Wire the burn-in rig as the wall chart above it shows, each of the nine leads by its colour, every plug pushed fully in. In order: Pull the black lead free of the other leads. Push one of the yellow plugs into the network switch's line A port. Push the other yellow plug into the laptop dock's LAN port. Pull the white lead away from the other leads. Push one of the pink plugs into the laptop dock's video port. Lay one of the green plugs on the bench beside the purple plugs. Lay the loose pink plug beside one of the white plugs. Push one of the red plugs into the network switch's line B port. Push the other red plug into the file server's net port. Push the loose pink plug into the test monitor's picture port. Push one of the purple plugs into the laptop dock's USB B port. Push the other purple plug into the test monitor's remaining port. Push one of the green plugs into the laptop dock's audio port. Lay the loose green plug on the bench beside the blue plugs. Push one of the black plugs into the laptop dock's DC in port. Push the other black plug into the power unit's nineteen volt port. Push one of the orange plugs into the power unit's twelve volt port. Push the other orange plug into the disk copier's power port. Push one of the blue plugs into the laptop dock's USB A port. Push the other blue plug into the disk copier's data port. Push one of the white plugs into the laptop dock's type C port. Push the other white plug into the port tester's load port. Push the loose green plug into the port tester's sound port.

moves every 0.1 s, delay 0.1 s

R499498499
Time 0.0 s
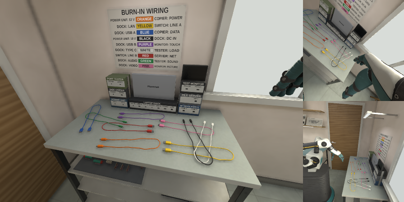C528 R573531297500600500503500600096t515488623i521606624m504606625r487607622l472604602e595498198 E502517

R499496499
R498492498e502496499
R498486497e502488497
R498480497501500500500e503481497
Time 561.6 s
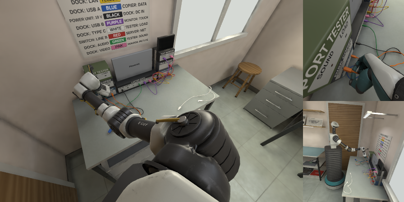C549 R414649393442579521577545545000t517537606i519555608m506543574r490540566l478539560e474606310 E444548

Rt501504497i501493496m500500498r500500499l501500499
Rt501509495i502489494m500500497r500500497l501500497
Rm500500497
Rt501508496i502491495m500500497r500500497l501500497
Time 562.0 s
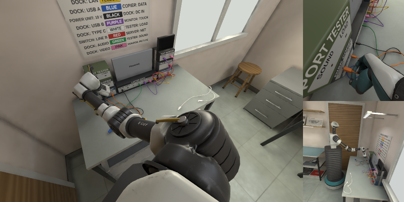C549 R414649393442579521577545545000t517538605i519553607m506543572r490540564l479540558e474606310 E444548

Rt501508496m500500497r500500497
Rt501509496i502490495m500500497l500500498
Rt501509495i502490494m500500497r500500497l500500498
Rt501510495i502489494m500500497l500500498
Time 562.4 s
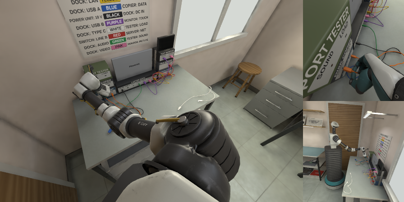C549 R414649393442579521577545545000t518538605i519553607m507543568r490540561l479540555e474606310 E444548

Rt501511494i502489493m500500497r500501497l500501498
Ri502488493m500500497l500501498
R500498500t502513492i502486491r500501498l500501498
R499498502t502514492m500501498r500501498
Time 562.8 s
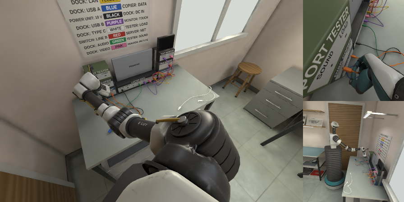C549 R414649393442579521577545545000t518538605i519553607m507543564r490541558l478541552e474606310 E444548

R498497504t502516491i503485490l500501499
R497496506t502517489i503483488m500501499r500501499
R496496508t503519488i504481487r499502499
R494495509
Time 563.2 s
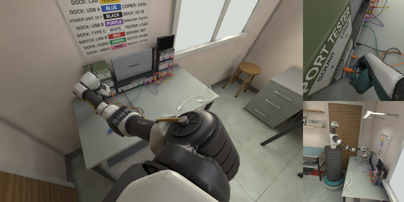C549 R414649395442579521577545545000t517539604i519552607m507545563r490542556l478542551e473604311 E444548

R493494510
Ri504482488
hold
hold
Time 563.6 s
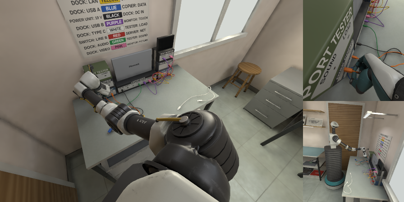C549 R413649396443579521578545545000t517540604i519552606m507545563r489543556l478542551e472602313 E444548

hold
hold
R498495502t503515491i503484489m500500501r500500501
R500497498500500500500t502506497i501494496m500498503l501499503
R500498497t501496501i499506500m500499506r500498505l501498507
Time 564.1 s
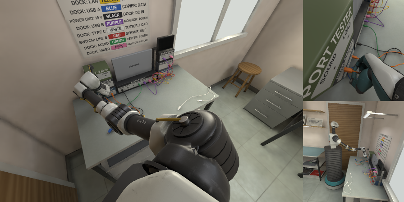C549 R413649396442579521577545545000t517540604i519552606m507545563r490543556l478542551e472603312 E444548

Rt501492503i499510501m500499509r500497509l500498505
R501496497t501491503i499510501m500500508
R502495497i499506501l500500502
R504493498t500498500i500501500r500500502
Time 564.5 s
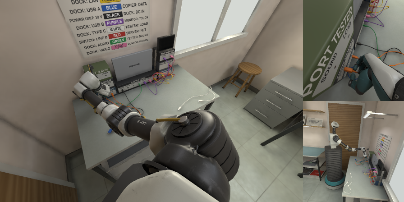C549 R414649395442579521578545545005t518533606i518562607m507543572r490540564l478539557e474604310 E444548

R506489499l501500502
R508484498i500499500
R510482495500499500500t499496500i499504500
R512483488502494501500
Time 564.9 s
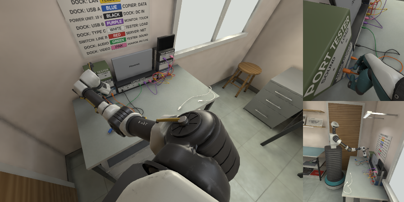C549 R416645394442579521578545545007t518531606i518563607m507543574r490540566l478539559e475605311 E444548

R513485481504488502500
R516489474506482503500t500499500
R519493469508478503500
R521500466509474504500
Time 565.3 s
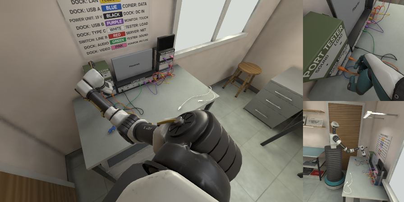C549 R422639387438577515568544559013t517527607i517567607m507543574r490540566l479539559e485616306 E444548

R521505464510472505500
R521510464510471505500
R520512465510471505500
R521515466510470505500
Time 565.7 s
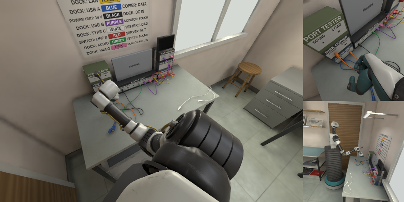C549 R430642373430572500537537585014t517527606i517567607m507543574r490540566l479539559e506629297 E444548

R521516466511470505500
R520517466511471505500
R519517466510471505500
R519517467510472504500
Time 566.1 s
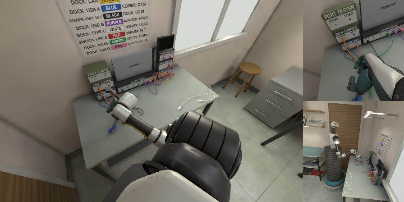C549 R438649358430569480495523597014t517527606i517567607m507543574r490540566l479539559e533632292 E444548

R519517468511473504500
R517516471510476505500
R514513476508480504500
R510509483505486503500
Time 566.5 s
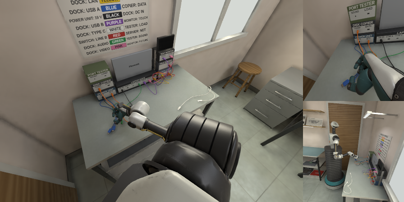C549 R446656343437569465457507590014t517527606i517567607m507543574r490540566l479539559e554627292 E444548

R506506489503491502500
R503503494502495501500
R501500498501498500500
hold
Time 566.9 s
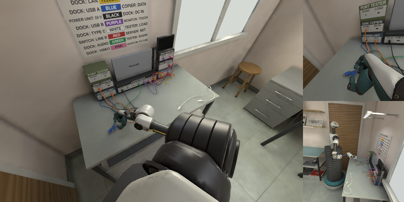C549 R450659338440569460443500582014t517527606i517567607m507543574r490540566l479539559e560623293 E444548

hold
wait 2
R498500499
R497501499
hold
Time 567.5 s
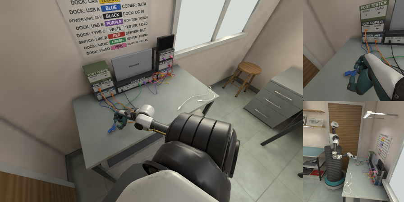C549 R450659338441569459443500582014t517527606i517567607m507543574r490540566l479539559e560623293 E444548

hold
hold
B501499500
B508495501
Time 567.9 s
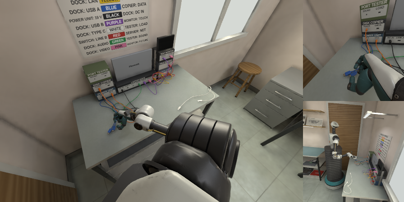C549 R450660338441569459443500582014t517527606i517567607m507543574r490540566l479539559e559624292 E444548

B519489501
B527485502
B527485502
B518490501
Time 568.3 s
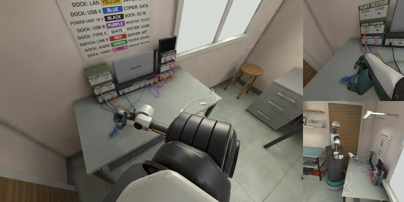C549 R449659339441569459443499582014t517527606i517567607m507543574r490540566l479539559e558624295 E444548

hold
hold
hold
hold
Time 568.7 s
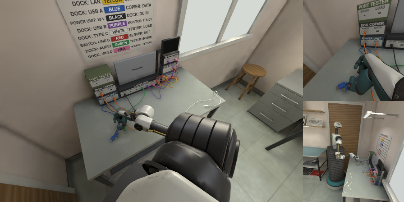C549 R450659337441570459443500582014t517527606i517567607m507543574r490540566l479539559e560624292 E444548

R497501504
hold
hold
hold
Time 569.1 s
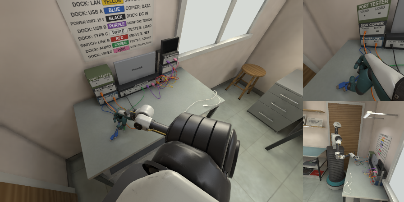C549 R449660338441569459443500582014t517527606i517567607m507543574r490540566l479539559e560624292 E444548

hold
R500497497502497499500
R501496497503494499500
R502495496505490498500
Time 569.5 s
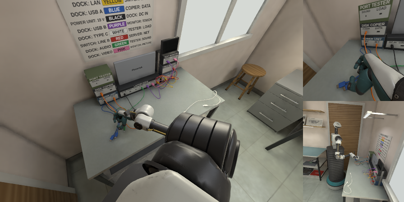C549 R450659338442571459441499581014t517527606i517567607m507543574r490540566l479539559e559624293 E444548

R503495495507485497500
R503495493508481496500
R503496493508478495500
R502499494508476495500
